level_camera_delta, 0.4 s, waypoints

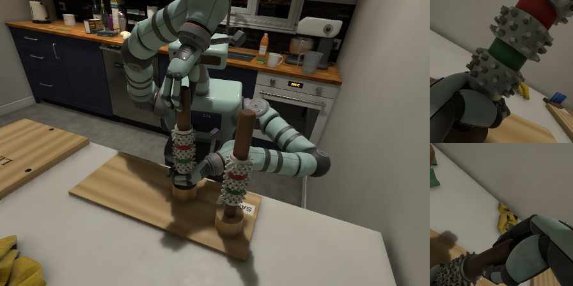R -49 199 449, 2 100 4, -54 4 -84, 23, tips 13 20 105, 18 56 106, 3 56 105. L -92 404 462, -98 16 8, 9 0 100, 0, tips 19 -52 89, 19 -33 64, 5 -27 62. Base. Camera 1360, 5 54 84, 100 -8 0

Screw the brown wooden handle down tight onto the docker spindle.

R501500500500504500485t501509498i499494498m500497499 L501500499500500499500t504481483i499503498m500499498
